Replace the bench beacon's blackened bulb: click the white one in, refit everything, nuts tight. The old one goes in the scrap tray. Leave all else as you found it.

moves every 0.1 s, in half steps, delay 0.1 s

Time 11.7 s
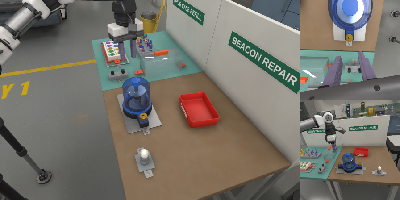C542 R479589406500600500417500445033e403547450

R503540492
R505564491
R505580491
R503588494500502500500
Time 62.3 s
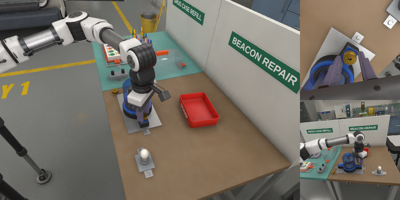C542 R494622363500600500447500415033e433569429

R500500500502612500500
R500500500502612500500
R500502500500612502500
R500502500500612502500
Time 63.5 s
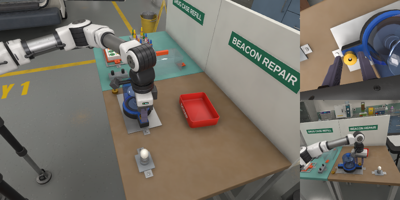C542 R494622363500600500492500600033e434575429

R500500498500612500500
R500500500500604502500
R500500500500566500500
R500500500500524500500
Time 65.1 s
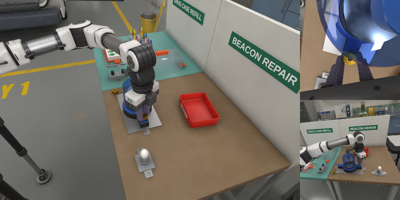C542 R494622364500600500549500587026e434575429

R498500498500386500500e498500502
R498500498498386500500
R498500498498388500500
R498500498500388500500
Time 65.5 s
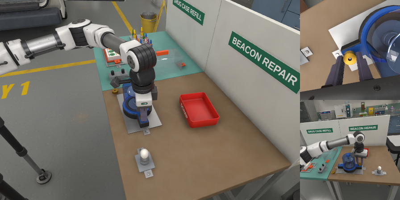C542 R494622364500600500478500598025e434575429

R498500498500386500500
R498500498498386498500
R498500498498388498500e497498504
R498500498498388500500
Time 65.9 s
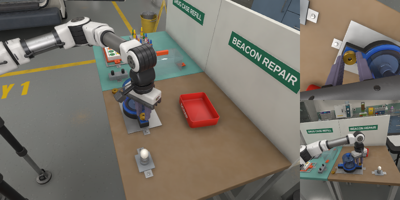C542 R494622364500600500413500550025e434573429

R498500498498386500500
R498500498498386498500
R498500498500386498500
R498500498500386500500
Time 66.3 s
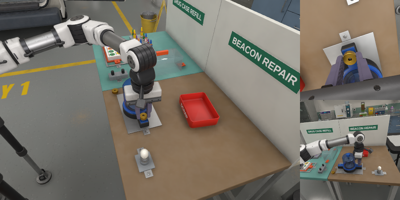C542 R494622363500600500405500469025e434571429

R498500498498388500500
R498500498498388498500
R498500500500386498500e498494502
R498500500500386500500
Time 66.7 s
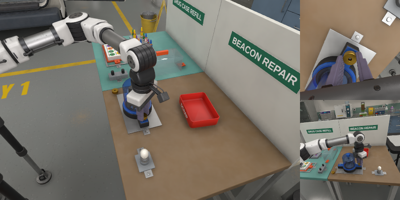C542 R494622363500600500459500409025e433569429

R498500500500388500500
R500500498500388500500
R500500500500386500500
R500500500500386498500
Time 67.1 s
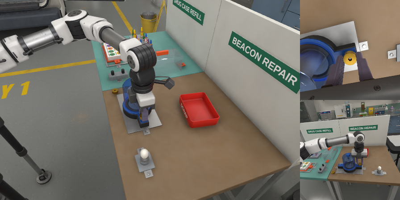C542 R494622363500600500540500408025e433567429

R500500500500388498500
R500500500500388498500
R500500500498388498500
R500500500498388498500e496488501
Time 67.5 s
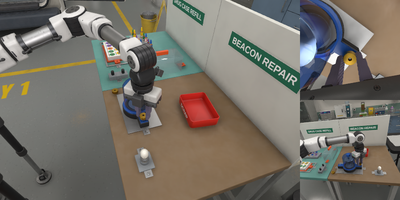C542 R494622363500600501598500479025e432562428

R500500500498394498510
R500500500500434500508
R500500500500476500500
hold
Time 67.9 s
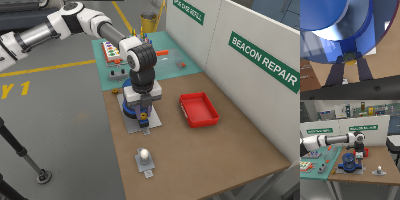C542 R494622363500600500593500537025e432560428

hold
hold
R500500500500508500500
R500500500500546500500
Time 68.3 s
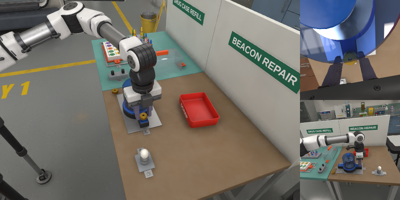C542 R494622363500600500592500539033e432560428

R500500500500588500500
R500500500500606500500
R500500500502610500500
R500500500502612500500
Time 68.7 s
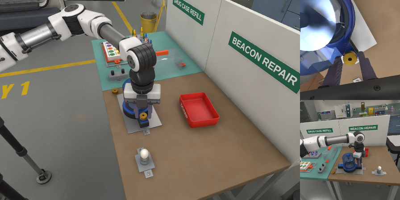C542 R494622363500600500599500486033e432563429

R498500498500612502500e504522503
R500500500500610502500
R500500500500610500500
R500500500500612500500
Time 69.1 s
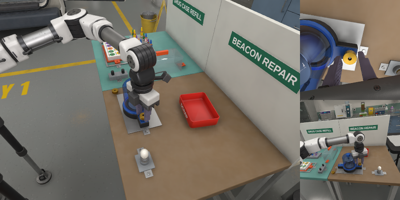C542 R494622363500600500557500418033e433566429

R500500500500612500500
R500500500502610500500
R500502500502610500500
R500500500500612502500
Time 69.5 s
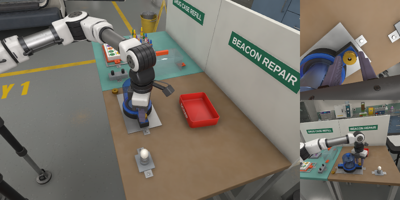C542 R494622363500600500478500402033e433569429

R500500500500612502500
R500500500500610500500e502514500
R500500500500610500500
R500500500500610502500
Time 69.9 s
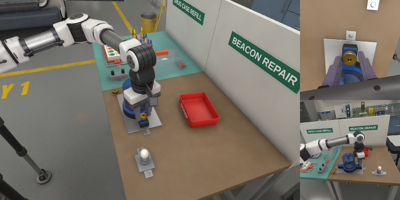C542 R494622363500600500409500459033e433572429

R500500500502612502500
R500500500502612500500
R500500500500610500500
R500500500500610500500
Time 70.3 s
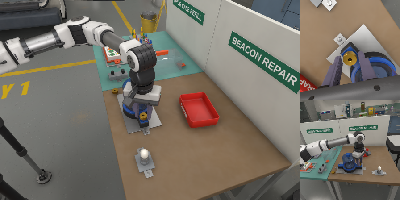C542 R494622363500600500405500530033e434573429

R500502500500612500500e502514500
R500502500500612502500
R500500500502610502500
R500500500502610500500
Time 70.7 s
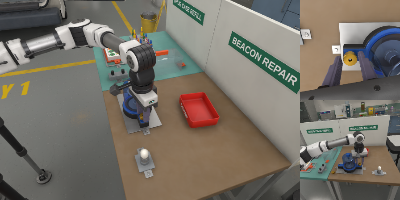C542 R494622363500600500458500591033e434575429

R500500500500612500500
R500500500500612502500
R500500500500604500500
R500500498500564500500
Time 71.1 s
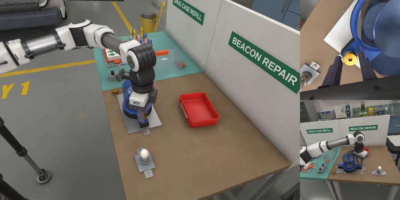C542 R494622363500600500538500592033e434575429

R500500500500524500500
hold
R500500500500500500486
hold
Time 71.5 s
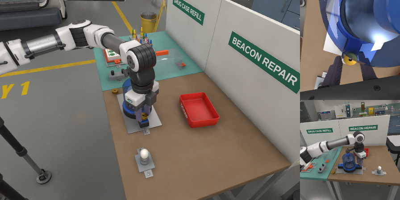C542 R494622363500600500563500577033e434576429

hold
hold
hold
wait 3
R498500498500456500490e500504500
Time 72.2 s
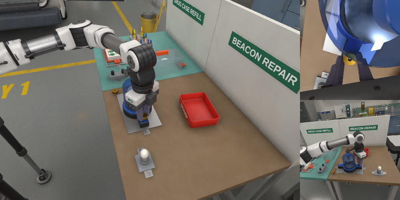C542 R494622363500600500563500578026e434576429

R498500498500412500500
R498500498500394500500
R498500498500392500500
R498500498500392498500
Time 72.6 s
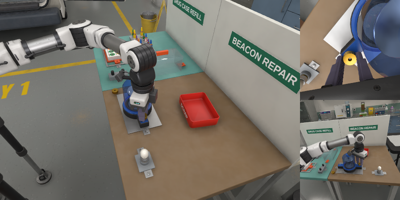C542 R494622364500600500517500599025e434575429

R498500498500392498500
R498500498500392500500e500502500
R498500498498392500500
R498500498498392500500
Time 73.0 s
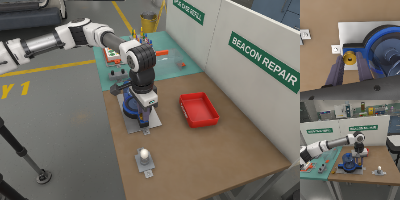C542 R494622364500600501442500581025e434574429

R498500498498392500500
R498500498498392500500
R498500498498392498500
R498500498498392498500
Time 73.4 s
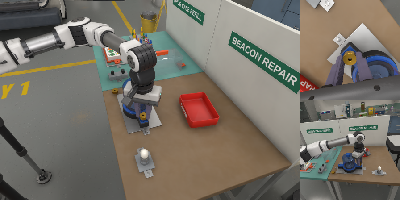C542 R494622364500600500401500515025e434573429

R498500498498392500500
R498500498500392500500
R498500498500392498500
R498500498500392498500
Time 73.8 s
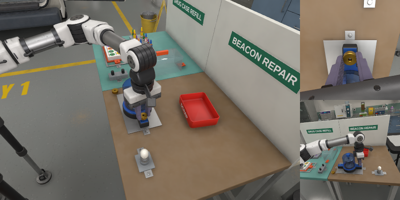C542 R494622363500600500420500440025e434571429

R500500498500392498500
R500500500500394498500
R500500500500392498500e498496502
R500500500500392498500
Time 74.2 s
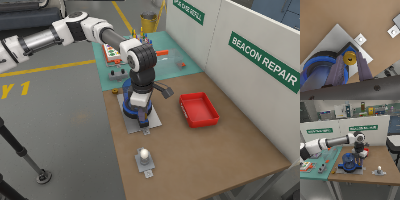C542 R494622363500600500486500401025e433568429

R500500498500394500500
R500500498500394498500
R500500500500394498500
R500500500498392498500
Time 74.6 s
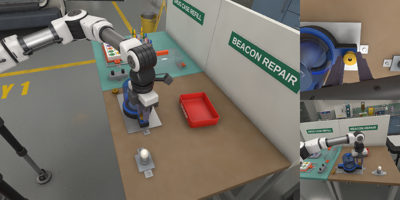C542 R494622363500600500561500421025e433567429

R500500500498392500500
R500500500498394500500
R500498500500402500500
R500496500500438500500
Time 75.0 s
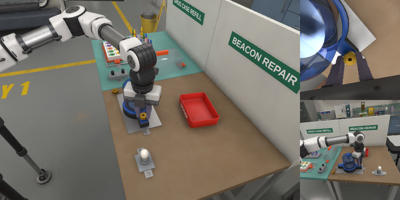C542 R494622363500600500600500498025e432562428

R500494500500476500500
hold
hold
R500498500
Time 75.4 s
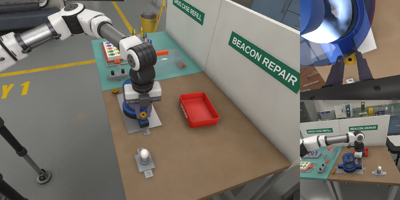C542 R494621363500600500599500517025e432561428

hold
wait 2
R500486500
R500470500
R498464498500502498500
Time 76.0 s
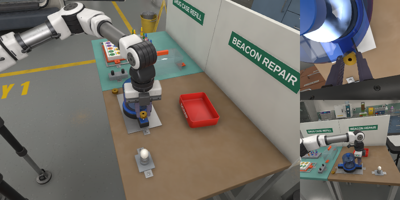C542 R494618363500600500599500516025e432560428

R497470494500506500500
R492484483500516500500
R486496470500526500500
R481504461500532500500
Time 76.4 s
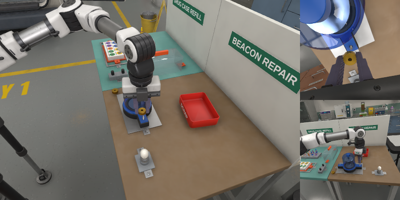C542 R493614361500600500600500508025e432558427

R480508457500536500500
R482508457500536500500
R481510461500536500500
R483514465500538500500e514520486
